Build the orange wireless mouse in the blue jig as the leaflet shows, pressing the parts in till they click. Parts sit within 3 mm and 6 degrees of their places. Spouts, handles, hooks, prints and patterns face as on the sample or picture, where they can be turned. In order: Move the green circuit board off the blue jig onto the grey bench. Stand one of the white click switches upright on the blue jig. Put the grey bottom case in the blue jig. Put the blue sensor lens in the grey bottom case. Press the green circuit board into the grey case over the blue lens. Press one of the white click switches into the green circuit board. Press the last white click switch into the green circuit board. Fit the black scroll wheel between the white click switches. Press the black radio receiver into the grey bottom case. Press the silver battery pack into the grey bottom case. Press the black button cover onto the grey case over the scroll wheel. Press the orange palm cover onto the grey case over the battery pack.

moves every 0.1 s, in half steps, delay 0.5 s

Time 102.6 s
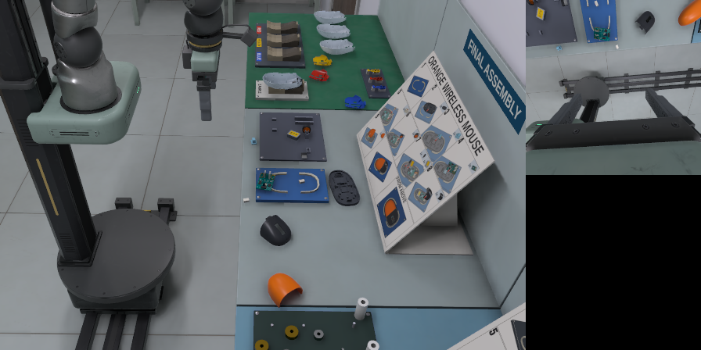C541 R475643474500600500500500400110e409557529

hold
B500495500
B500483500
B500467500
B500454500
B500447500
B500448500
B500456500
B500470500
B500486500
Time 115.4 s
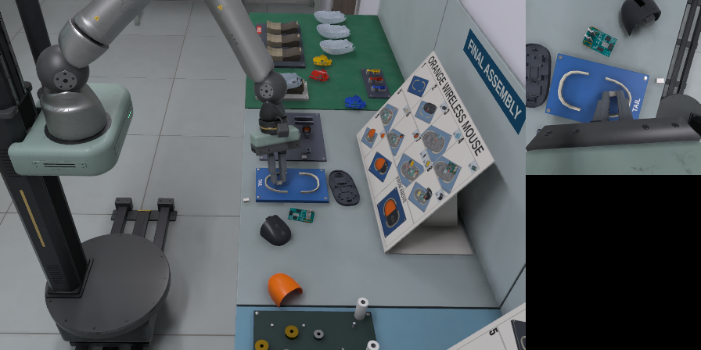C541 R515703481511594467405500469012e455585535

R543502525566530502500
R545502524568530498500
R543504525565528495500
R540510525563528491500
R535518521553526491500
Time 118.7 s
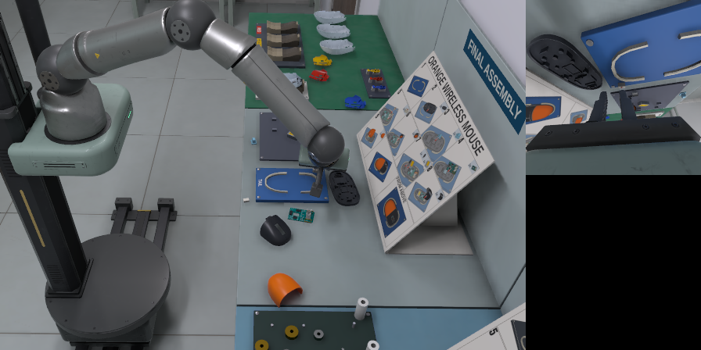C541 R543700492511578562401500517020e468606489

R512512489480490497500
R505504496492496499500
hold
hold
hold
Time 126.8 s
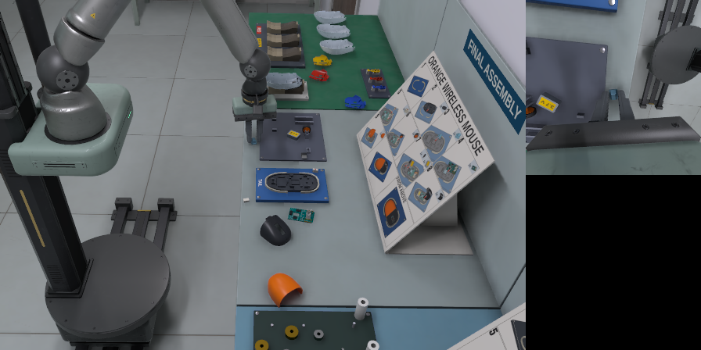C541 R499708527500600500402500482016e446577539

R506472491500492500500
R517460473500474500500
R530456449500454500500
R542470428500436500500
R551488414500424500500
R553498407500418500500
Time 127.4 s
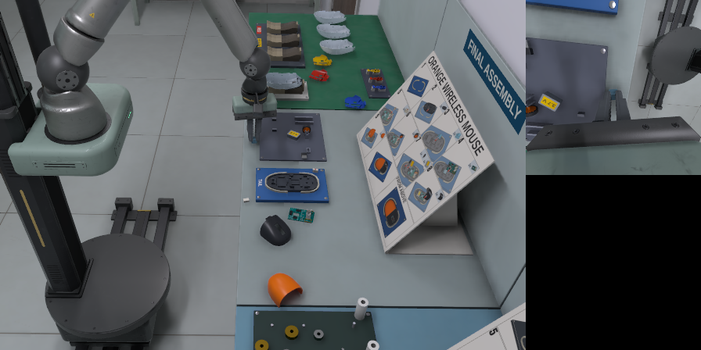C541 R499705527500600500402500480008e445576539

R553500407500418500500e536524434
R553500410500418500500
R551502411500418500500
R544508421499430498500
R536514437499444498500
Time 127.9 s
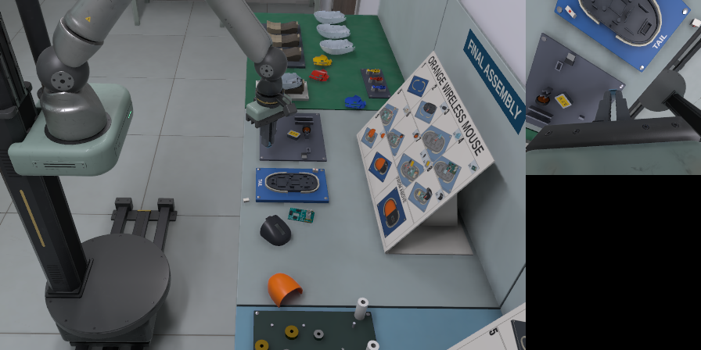C541 R510698509500600500426500432008e447575527

R521520465500466500500
R509524486500486500500
R502516499
hold
hold
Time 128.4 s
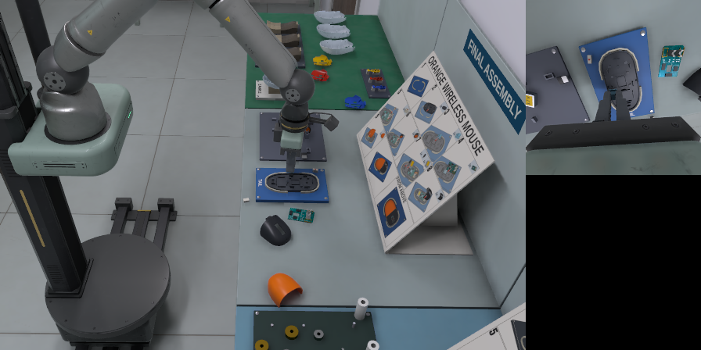C541 R523699486500600500489500401008e456582508

hold
R500502500
R502504499
R502504499
R500504500
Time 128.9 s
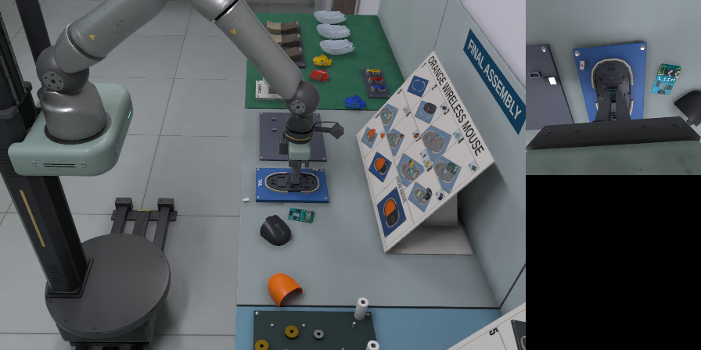C541 R525703483500600500501500400008e459587503

hold
R500504500
hold
hold
hold
R500500500500500500507
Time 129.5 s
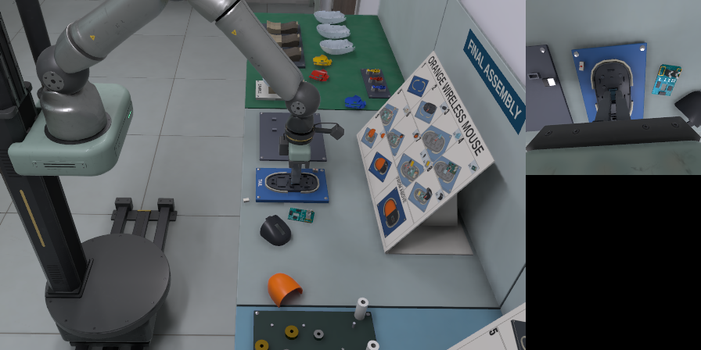C541 R525704482500600500500500400008e459587503

hold
R500498500
hold
R500492500
R500482500
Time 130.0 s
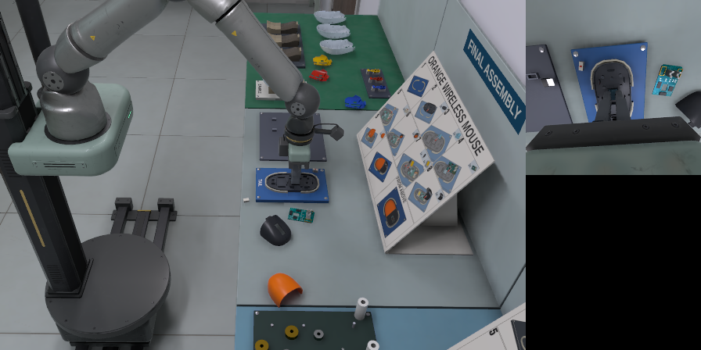C541 R525704482500600500500500400012e459587503

R503478490500502500500
R507482473500506500500
R511490450500512500500
R514498431500516500500
R518506420500518500500
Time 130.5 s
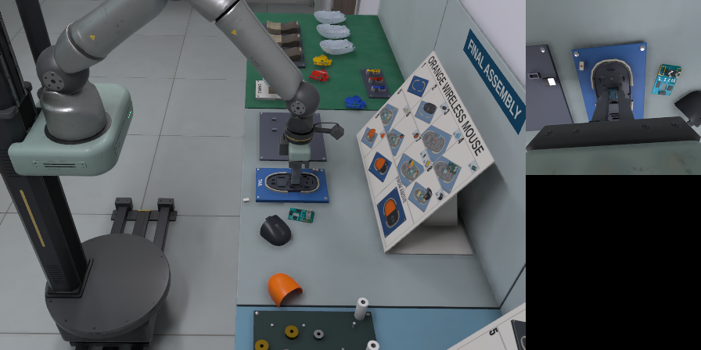C541 R525703482500600500500500400015e459587503

R520514419500518500500
R517518431500516500500
R510516453500512500500
R506510474
R503504490
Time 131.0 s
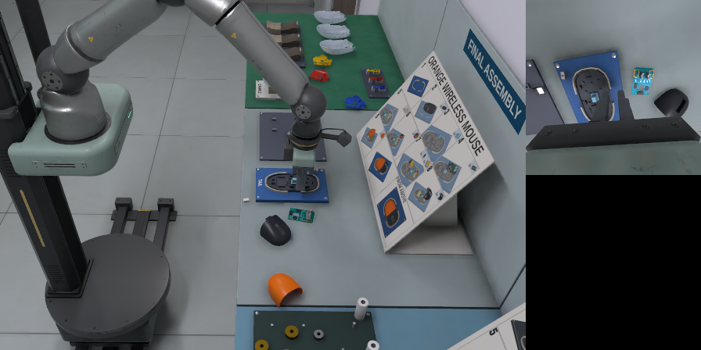C541 R528700470500600500490500400015e459588499

R500502497
hold
hold
R500500500500502500508
hold
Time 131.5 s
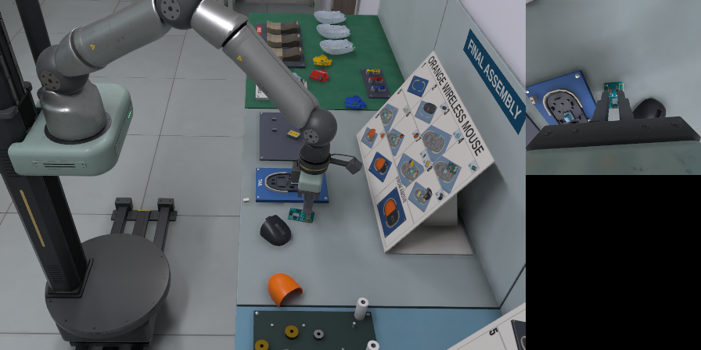C541 R532703457500600500480500402015e463596491

R501500502
hold
R500504500
R500512500
R500518500500502500500
R500520500
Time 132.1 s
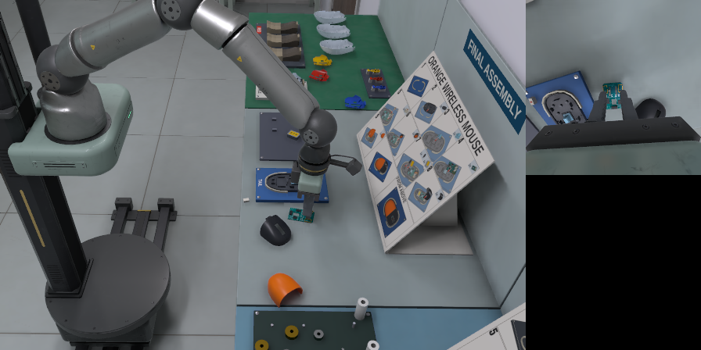C541 R532703456500600500479500402023e464596491

R500516500
hold
hold
hold
R500500500500500500487
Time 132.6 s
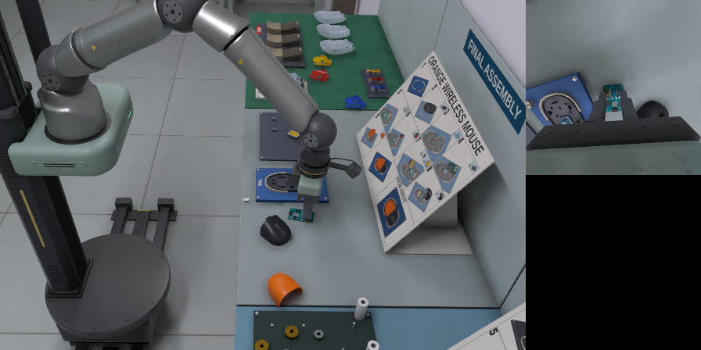C541 R532706457500600500478500402023e464598491

hold
hold
hold
R501492502
R501480504500498500495
R501466522499494498500
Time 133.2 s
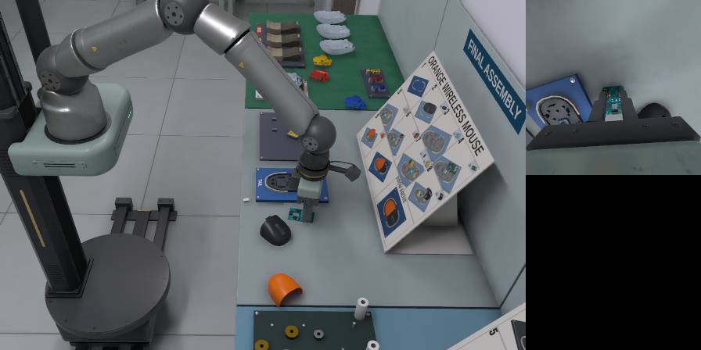C541 R532708457500600500478500402020e465599491

R500454552500488500500
R502460580500480500500
R503482599500476500500
R503502592500478500500
R502512568501484502500
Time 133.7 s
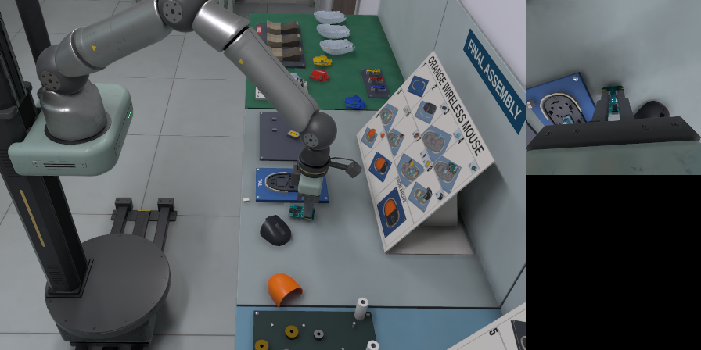C541 R532705457500600500479500402015e464598491

R501512539501490502500
hold
hold
hold
hold
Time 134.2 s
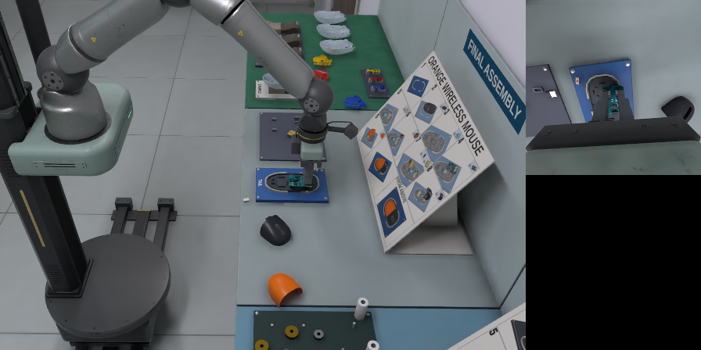C541 R532699478500600499496499400015e461589501

R500502500
R500504500
R500508500
R500510500
R500512500
R500512500
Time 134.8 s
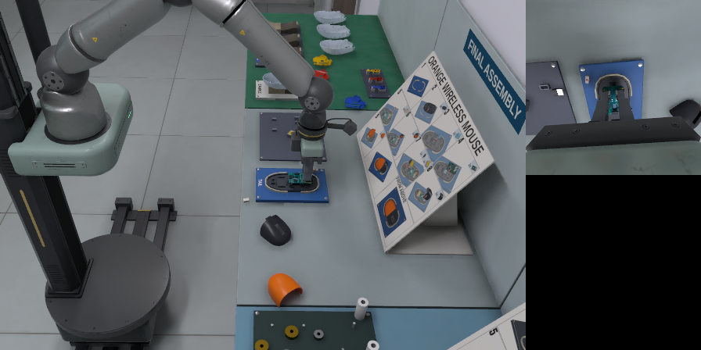C541 R532700482500600500501500400015e461590503

R500518500
R500524500
R500530500
R500536500
R500538500
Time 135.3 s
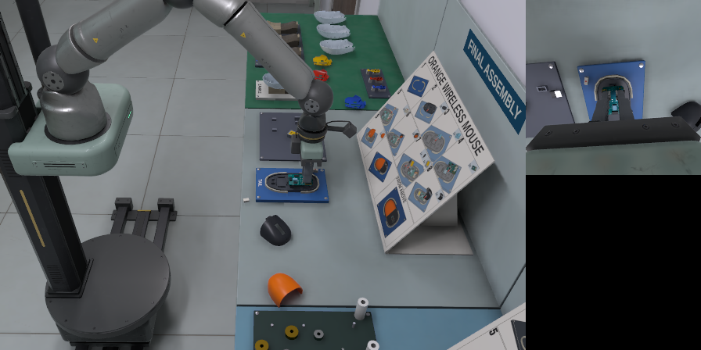C541 R532703482500600500501500400015e462591503

R500536500500502500500
R500524500
R500512500
R500504500
R500498500
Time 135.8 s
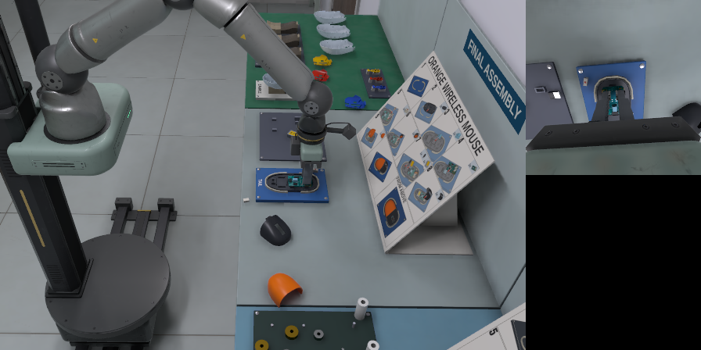C541 R532703482500600500501500400015e463591503

R500496500
hold
hold
hold
R500500500500500500510
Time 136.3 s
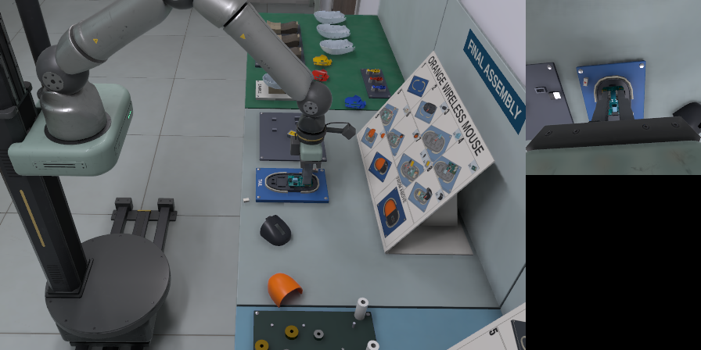C541 R532703483501600500500500400015e462591503

R500502500500500500506
hold
hold
R500498500
R500488500
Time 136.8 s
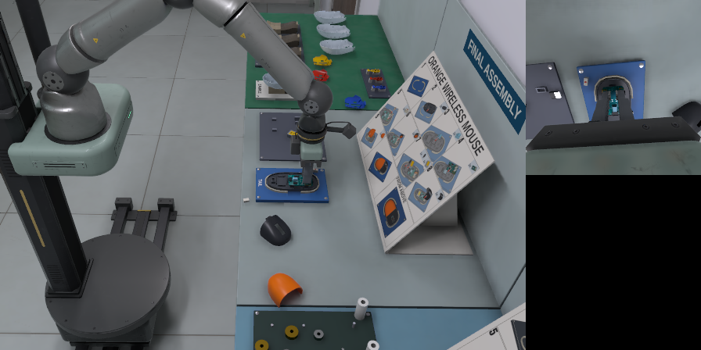C541 R532703483500600500500500400015e462591503

R497476500500502500500
R484474495502514499500
R467480489500530497500
R443490480499556496500
R424496476498580494500
R410500469495592494500e462458533
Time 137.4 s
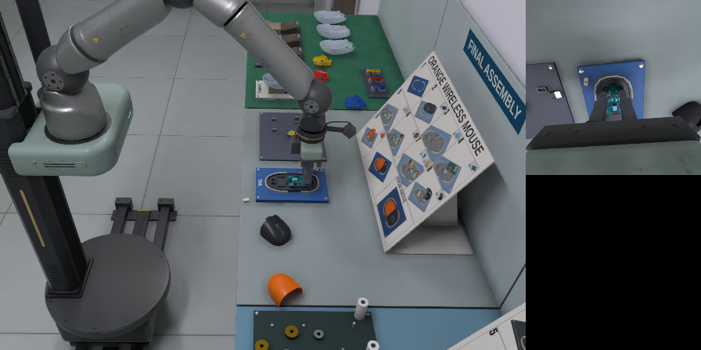C541 R532703483500600500500500400021e462590503

R406506469496594495500e469466535
R409524470495592496500
R414538471493586497500
R435538478496566498500
R458528486497542500500
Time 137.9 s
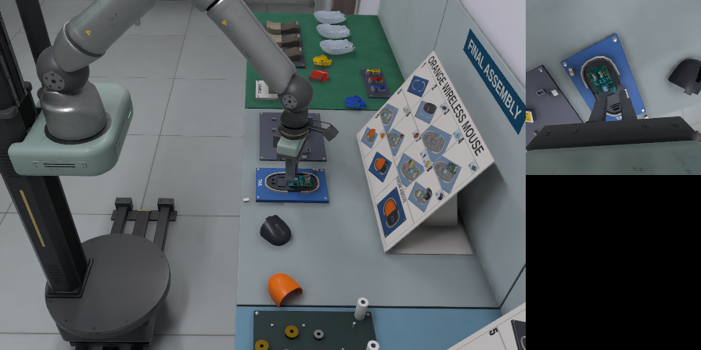C541 R520698478504600499460500409021e454581506

R480516492497520500500
hold
hold
hold
hold
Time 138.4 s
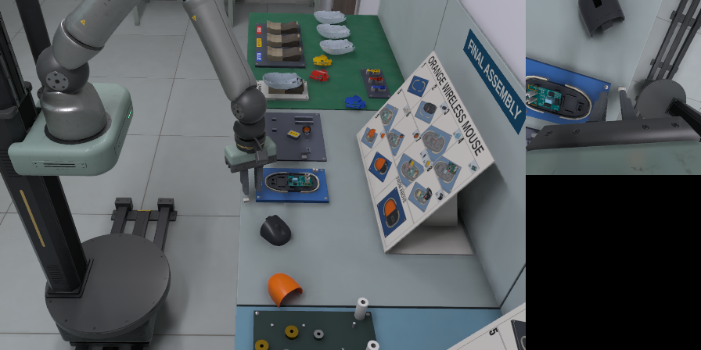C541 R497704471504600491406501466021e450576513

hold
R501506502
R500512503501500502500
R501514502
R501512502
hold
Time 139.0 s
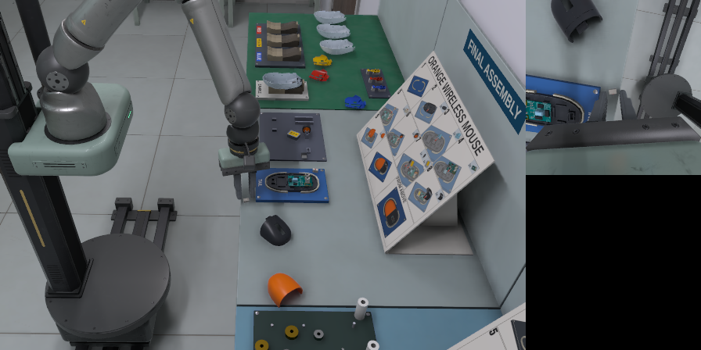C541 R495706470503599490403500474021e451577513

hold
hold
R499500498500500500489
hold
hold
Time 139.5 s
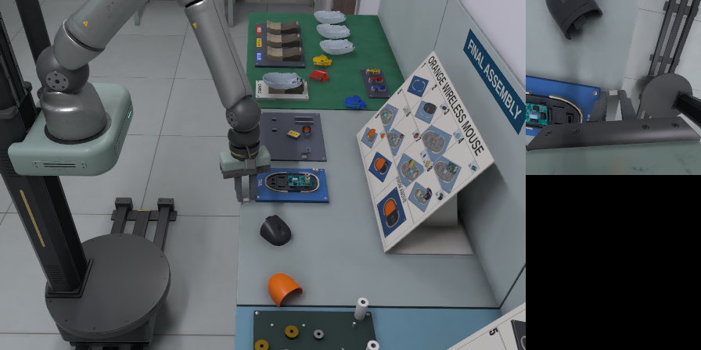C541 R495709470502599490403500474021e452579513

hold
R502494503503500500500
R505480506508500501500
R508466514521500505500
R513456528537500510500
R519460536548500512500
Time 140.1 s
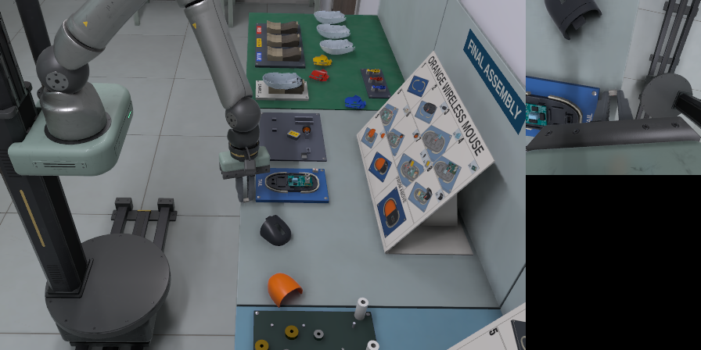C541 R495709470502599490403500474012e452579513

R519478540555500514500
R521494542558500515500
R522500544559500517500
R520500545559500517500
R521502542559500514500
